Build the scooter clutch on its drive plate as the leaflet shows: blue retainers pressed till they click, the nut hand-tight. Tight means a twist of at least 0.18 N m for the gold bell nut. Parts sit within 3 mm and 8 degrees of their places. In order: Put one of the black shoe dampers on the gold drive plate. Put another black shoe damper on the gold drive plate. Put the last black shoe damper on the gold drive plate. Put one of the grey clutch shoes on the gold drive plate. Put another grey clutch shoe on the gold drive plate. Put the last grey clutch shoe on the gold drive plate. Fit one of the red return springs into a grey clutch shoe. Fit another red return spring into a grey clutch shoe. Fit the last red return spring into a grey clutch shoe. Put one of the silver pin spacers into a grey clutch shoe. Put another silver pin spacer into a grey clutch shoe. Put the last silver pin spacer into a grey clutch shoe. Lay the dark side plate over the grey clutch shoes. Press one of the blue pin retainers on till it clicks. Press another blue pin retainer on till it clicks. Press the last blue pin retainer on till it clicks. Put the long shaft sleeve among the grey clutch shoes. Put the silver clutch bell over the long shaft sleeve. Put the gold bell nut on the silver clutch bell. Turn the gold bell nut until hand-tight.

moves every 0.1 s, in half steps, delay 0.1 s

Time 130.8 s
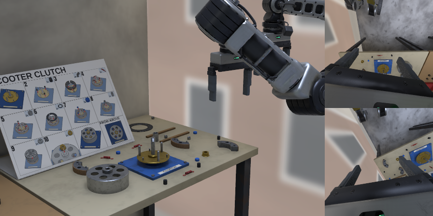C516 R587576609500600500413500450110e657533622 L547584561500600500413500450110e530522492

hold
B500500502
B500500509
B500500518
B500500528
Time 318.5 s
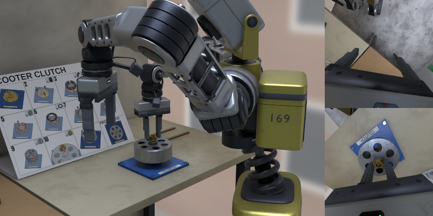C516 R491630607500600500418500443030e542565657 L464584490500600500472500404110e500522428

R500500500500394500500
R500500500500394500500e498494498
R500500500502394500500
R500498500500394500500
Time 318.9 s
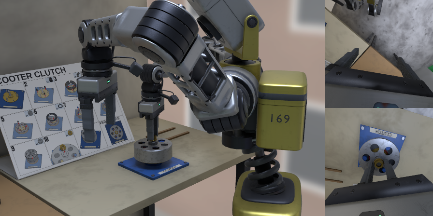C516 R491630607500600500484500401030e542564657 L464584490500600500472500404110e500522428

R500500500500402498500
R500500500500440500500
R500500500500480500500
hold
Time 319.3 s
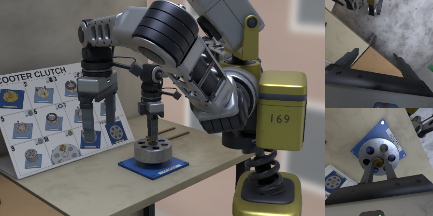C516 R491630607500600500531500405030e542565657 L464584490500600500472500404110e500522428

R500500500500500500470
hold
hold
hold
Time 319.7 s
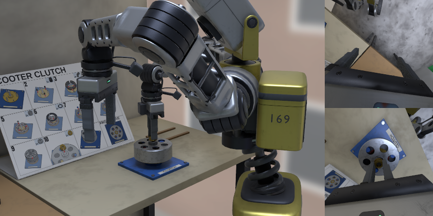C516 R491630607501600500531500405021e542565657 L464584490500600500472500404110e500522428

R500500500500508500500
R500500500500544500500
R500500500500584500500e500498500
R500500500500602500500
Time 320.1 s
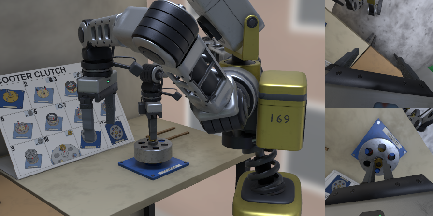C516 R491630607501600500508500400021e542565657 L464584490500600500472500404110e500522428

R500500500500606500500
R500500500500606500500e500496498
R500500500500606500500
R500500500500606500500
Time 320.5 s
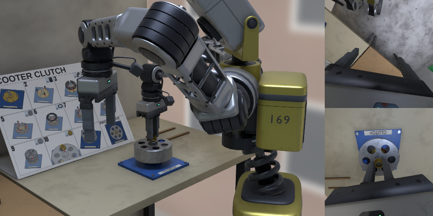C516 R491630607500600500434500425021e542564657 L464584490500600500472500404110e500522428

R500500500500606500500
R500500500500606500500
R500500500500604500500e500496500
R500500500500604500500
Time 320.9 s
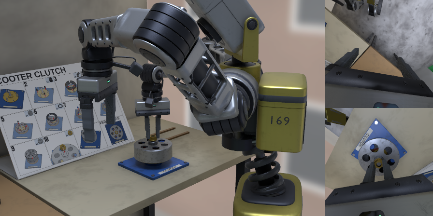C516 R491630607500600499400500505021e542565657 L464584490500600500472500404110e500522428

R500500500500606500500
R498500500500606500500
R498500500500606500500e498498498
R498500500500606500500
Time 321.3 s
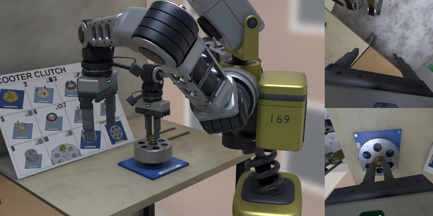C516 R491630607500600500434500575021e542565657 L464584490500600500472500404110e500522428

R498500500500606500500
R498500500500606500500
R498500500500606500500e498496500
R498500500500606500500
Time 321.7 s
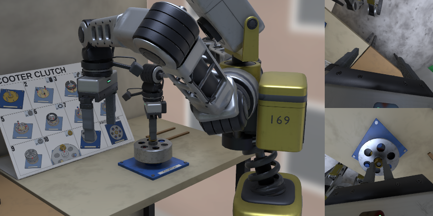C516 R491630607500600500509500600021e542565657 L464584490500600500472500404110e500522428

R498500500500606500500
R498500500500606500500
R498500500500606500500e502498502
R498500500500606500500
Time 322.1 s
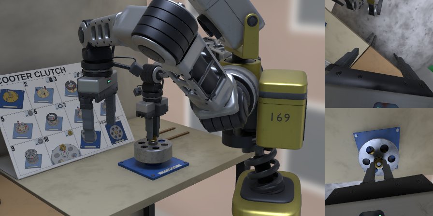C516 R491630607500600500571500570021e542566657 L464584490500600500472500404110e500521428

R498500500500604500500
R498500500500604500500
R498500500502598500500e496496499
R498500500500562500500
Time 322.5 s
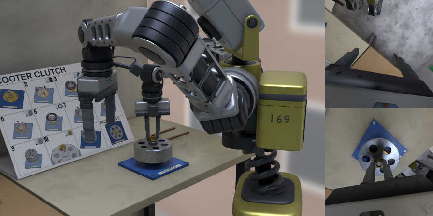C516 R491630607500600500600500499021e542566657 L464584490500600500472500404110e500522428

R500500502500522500500
hold
hold
R498500500500500500510
R498500500500500500509
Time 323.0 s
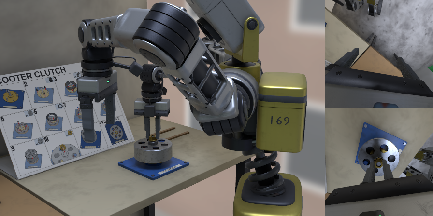C516 R491630607500600500598500480021e542565657 L464584490500600500472500404110e500523428

hold
hold
R502500500500492500500
R502500500500454500500
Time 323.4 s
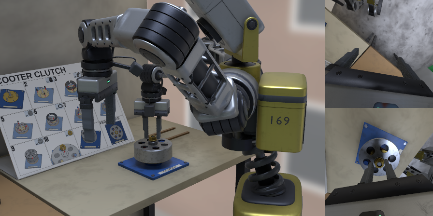C516 R491630607500600500598500480030e542565657 L464584490500600500472500404110e500523428

R500500500500416500500
R500500500500398500500
R500502500500394500500e500494500
R500502500500394500500
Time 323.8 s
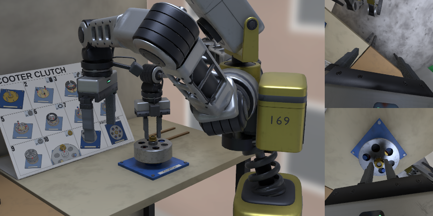C516 R491630607500600500591500542030e542565657 L464584490500600500472500404110e500522428

R500500500500394502500
R500500500500394500500
R500498500500394500500
R500500500500394500500e500494500
